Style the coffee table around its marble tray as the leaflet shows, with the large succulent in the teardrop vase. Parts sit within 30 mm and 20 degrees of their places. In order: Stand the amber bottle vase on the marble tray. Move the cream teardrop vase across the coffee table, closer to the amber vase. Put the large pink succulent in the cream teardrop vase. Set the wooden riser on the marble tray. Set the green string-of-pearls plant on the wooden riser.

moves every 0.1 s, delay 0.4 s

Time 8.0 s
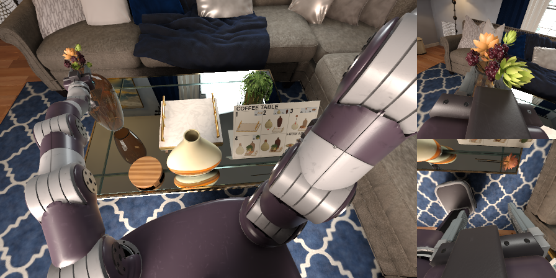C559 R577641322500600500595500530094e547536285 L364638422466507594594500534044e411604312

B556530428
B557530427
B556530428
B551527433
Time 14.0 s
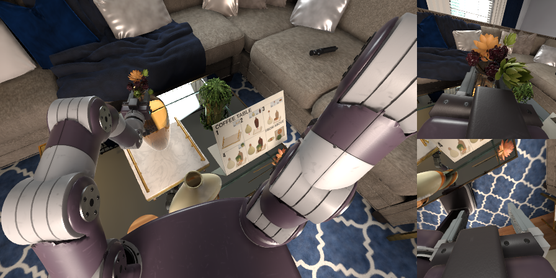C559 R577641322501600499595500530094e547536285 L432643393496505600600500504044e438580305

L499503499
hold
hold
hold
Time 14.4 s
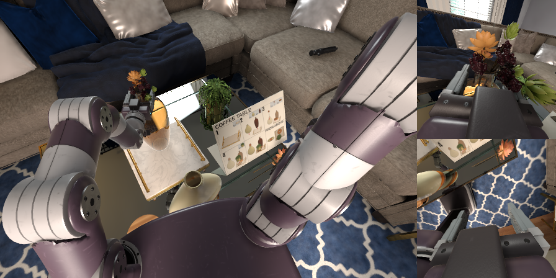C559 R577641322500600500595500530094e546536286 L432644394496507600600501504075e438581306

hold
hold
L499501499
L498502500
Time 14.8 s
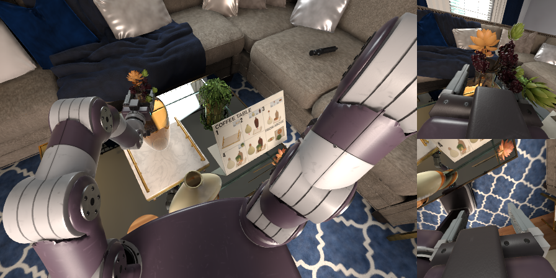C559 R577641322500600499595500530094e546536286 L432645394496507600600501504075e438581306

hold
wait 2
L500499490
L501497480
L501497471
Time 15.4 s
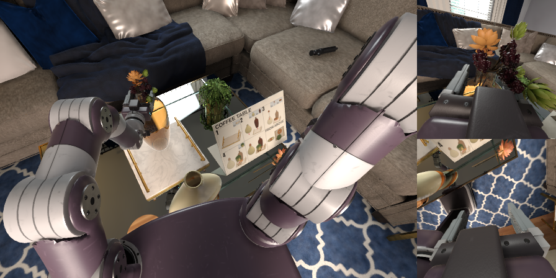C559 R577641322500600499595500530094e546536286 L432645394496507600600501504075e438582306

L501498467499500500463
L503502462495501501500
L506505460490501502500
L509507465485502503500
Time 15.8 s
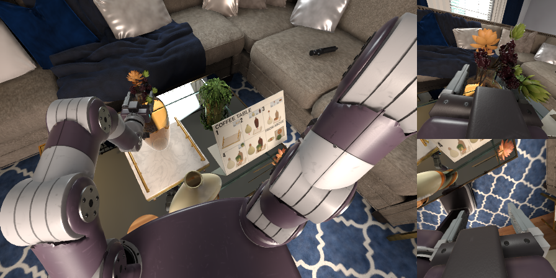C559 R577641322500600499595500530094e546536286 L432645390496507600600501504075e438580304

L512510471482502504500
L515509474481504505500
L518507473481505505500
L521506472481507506500
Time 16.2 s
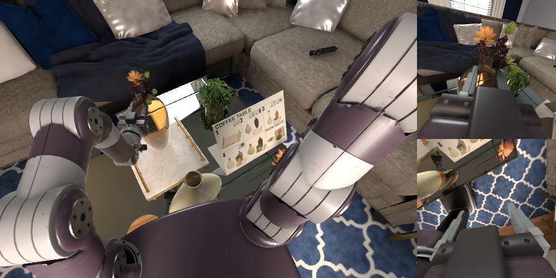C559 R577641322501600499595500530094e546536286 L434645375496514599600502503038e438573298

L523506472482508506500
L525506473482509506500
L527506473482509506500
L528506473483510506500
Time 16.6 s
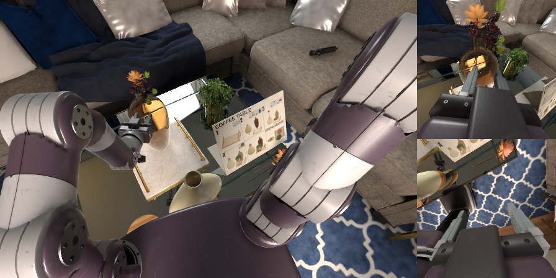C559 R577641322501600499595500530094e546536286 L440648364499539592600509497038e442562290

L529505474484512506500
L528506474484513506500
L527507474484512506500
L527507475484512506500
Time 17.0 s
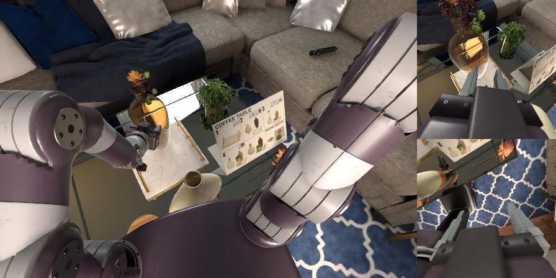C559 R577641322501600499595500530094e546536286 L450650353505561579597515483038e446552281

L527506475484513505500
L525506475484513505500
L522507474484512506500
L521506474484512507500
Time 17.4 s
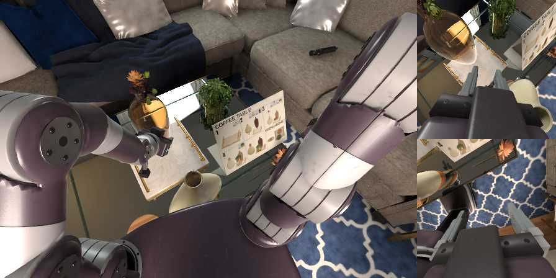C559 R577641322501600499595500530094e546536286 L460651344510576564592517466038e450547275

L520505475485512507500
L519504475484512507500
L516503475484511506500
L513502476484511507500
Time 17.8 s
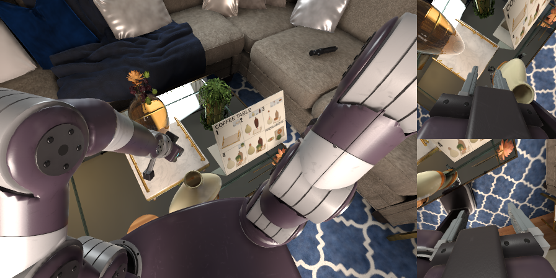C559 R577641322501600500595500530094e546536286 L471654332512590541582514445038e454545273

L509501478485510507500
L506501482488508505500
L504500488492505503500
L501501493495502502500
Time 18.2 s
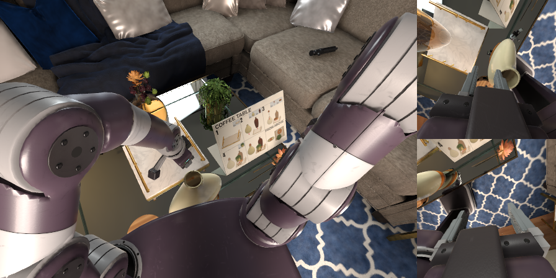C559 R577641322501600500595500530094e546536286 L478655322507598519571508430038e458545274

L500501497498501501500
hold
hold
L500511500
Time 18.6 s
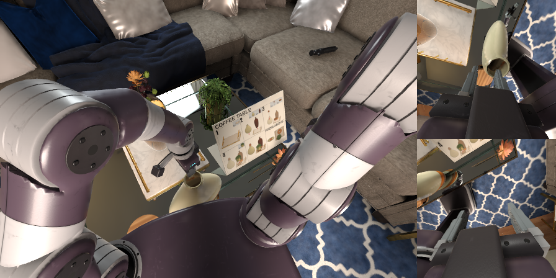C559 R577641322500600500595500530094e546536286 L481655315501600502562501421038e461545275

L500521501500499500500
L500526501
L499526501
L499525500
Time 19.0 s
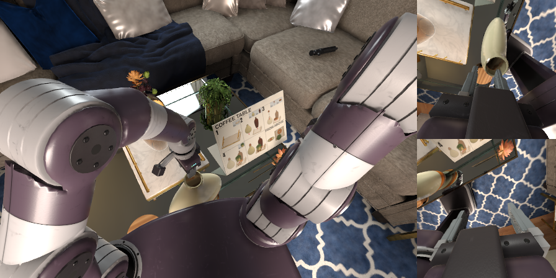C559 R577641322500600500595500530094e546536286 L482655315500600500561500421038e462546276

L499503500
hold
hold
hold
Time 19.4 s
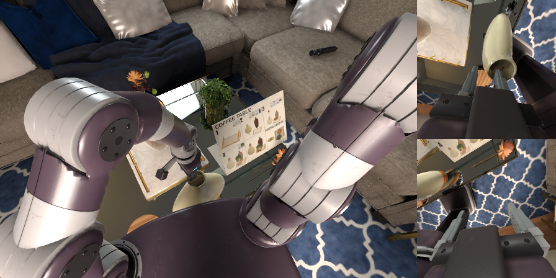C559 R577641322500600500595500530094e546536286 L482663315500600499562500421038e464550281

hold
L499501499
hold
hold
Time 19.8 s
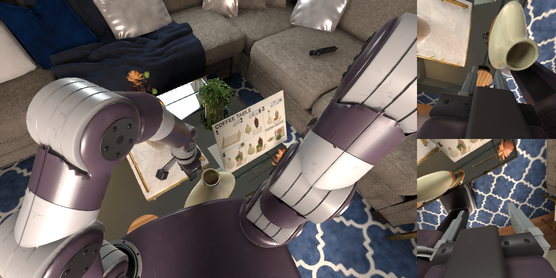C559 R577641322500600500595500530094e546536286 L482663315500600500562500421038e464550281

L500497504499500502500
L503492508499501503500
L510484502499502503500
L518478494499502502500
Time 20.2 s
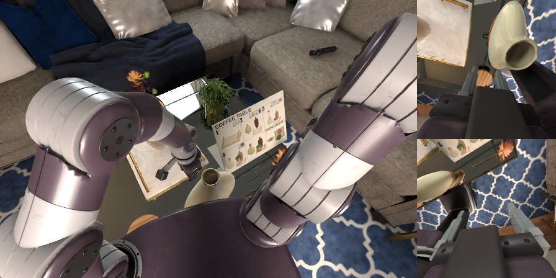C559 R577641322500600500595500530094e546536286 L482663315500600500562500421038e464550281

L526482491500502500500
L530490494501501497500
L524499500501501496500
L515505505
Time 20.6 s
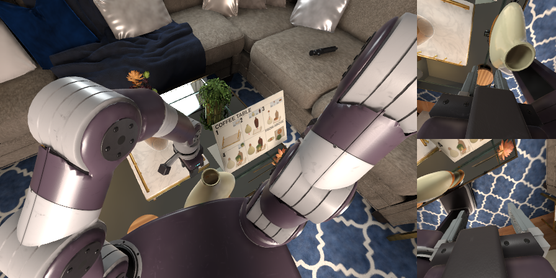C559 R577641322500600499595500530094e546536286 L484659317496600499561501421038e465549280

L507505505500500498500
hold
hold
hold
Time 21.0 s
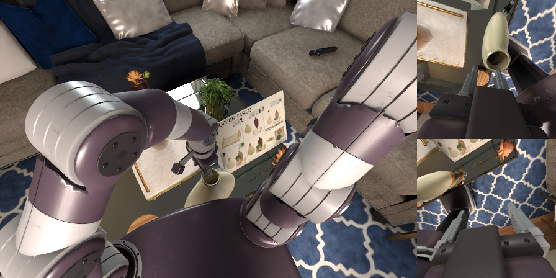C559 R577641322500600500595500530094e546536286 L494654315498600500559501419038e468548277

L500511501500499500500
L500521502500498500500
L500526502500497500500
L499526501
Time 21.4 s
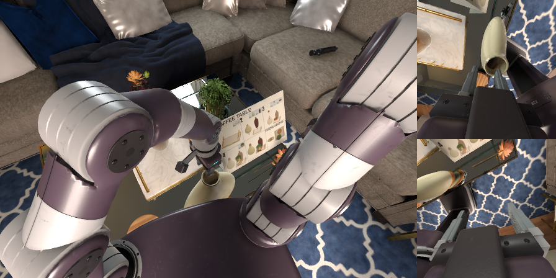C559 R577641322500600500595500530094e546536286 L497655316500600500559500419038e469549278

L499526500
L499524499
L500522499501500499500
L500519499
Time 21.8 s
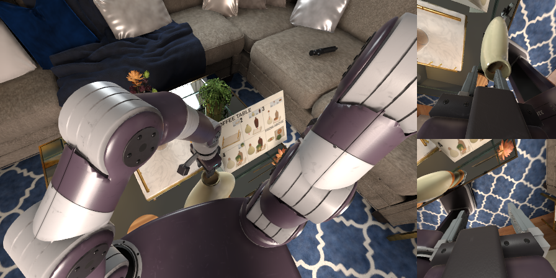C559 R577641322500600500595500530094e546536286 L497661317499600499561500421038e472552282

L499512500
hold
hold
L500500499500500500462
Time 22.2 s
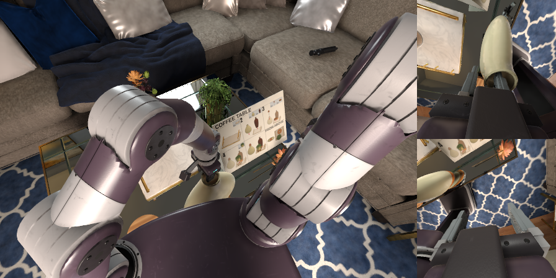C559 R577641322500600500595500530094e546536286 L497670317499600499562500421038e475558286

hold
hold
hold
hold
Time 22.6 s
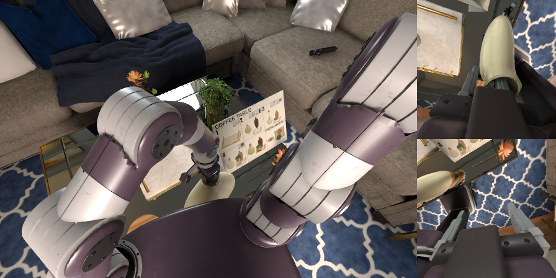C559 R577641322500600500595500530094e546536286 L497674317500600500562500421038e476560288

hold
L500495499
L499488498
L497475497
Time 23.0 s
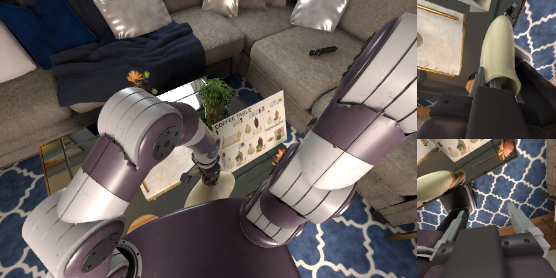C559 R577641322500600500595500530094e546536286 L497674317499600501561501421013e476560287

L493464497499502498500
L480454496500504499500
L465456494500505499500
L454465495499504500500
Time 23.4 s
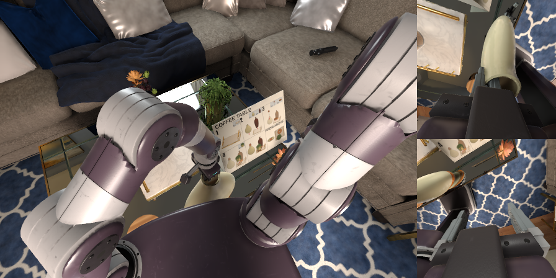C559 R577641322500600499595500530094e546536285 L496673316498600501561502421012e476559286

L449474497499503500500
L448478500499503500500
L448480501500502499500
L446483501500502499500
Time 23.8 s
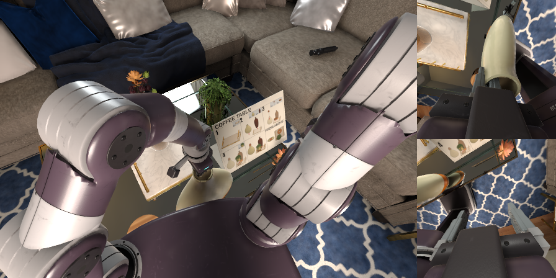C559 R577641322500600499595500530094e546536285 L488658315499600501557502418012e466548278

L446485501
L445487502498501500500
L445488503499501500500
L446489504
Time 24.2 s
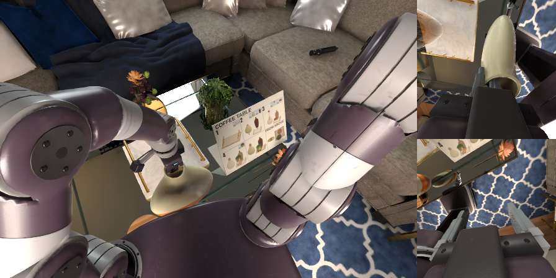C559 R577641322500600499595500530094e546536286 L470651315498600502553503415012e454542271

L445490504500500500500
L445492504
L445494505499501500500
L445495506
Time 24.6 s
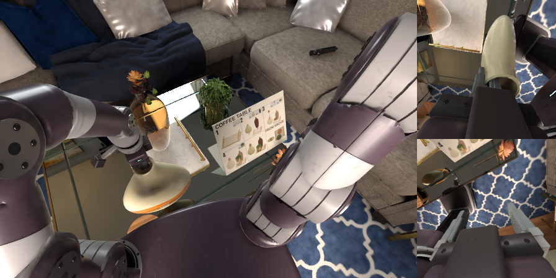C559 R577641322500600499595500530094e547536286 L445647316499600502550503413012e445541268

L444497507
L445499507500499501500
L446501507
L447504508
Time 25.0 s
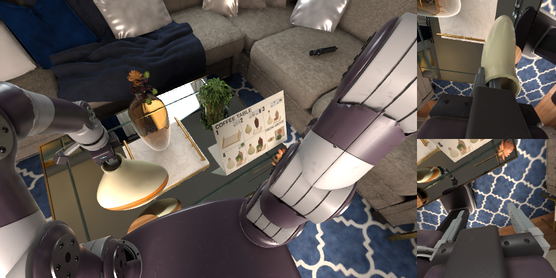C559 R577641322500600499595500530094e547536286 L422646318498600503549503413012e437541270

L447507508
L448511510500499500500
L450515511501499501500
L456521512
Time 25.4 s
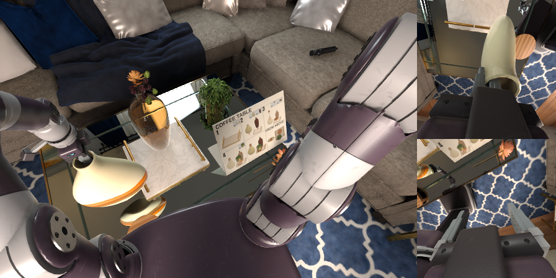C559 R577641322501600499595500530094e547536286 L399648321498600504549504413012e427545275

L464525511500499501500
L476521509
L486513506
L494503503498499499500
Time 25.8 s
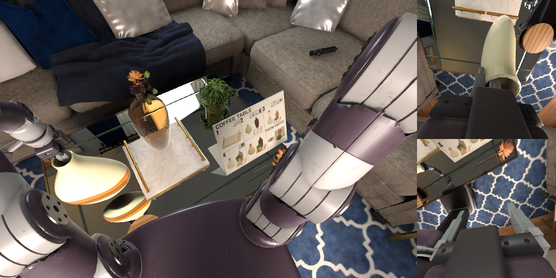C559 R577641322501600499595500530094e547536285 L378655325498600505549505413012e413554282

hold
L501492500499500499500
hold
hold
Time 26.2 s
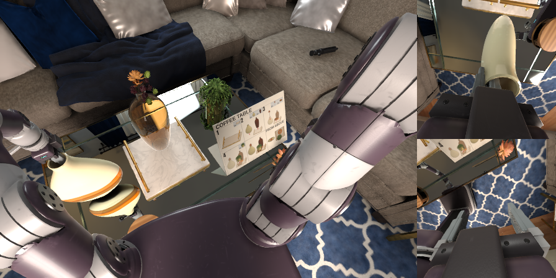C559 R577641322501600499595499530094e548536285 L367666329497600506550507414012e405565287

L501501498497500499500
L501508498
L500511497
L499507498
